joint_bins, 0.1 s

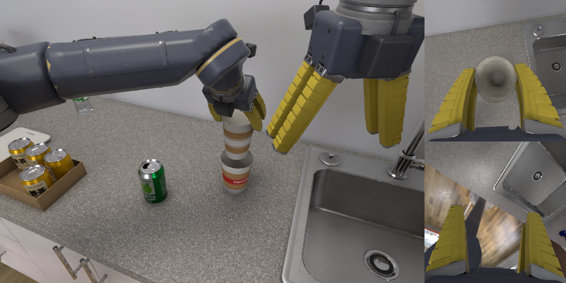R joints 116 44 -82 125 -103 124 -139, 403 -192 354, 0 0 -100, 0 -100 0, 110. L joints 96 10 -88 94 -139 85 -146, 667 -129 234, 51 -30 -81, -50 -87 0, 74. Camera 145 -16 562, 80 -7 -60, -9 -100 -1

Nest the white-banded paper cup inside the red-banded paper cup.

128 128 128 128 128 128 128 255 125 128 126 129 125 126 131 167
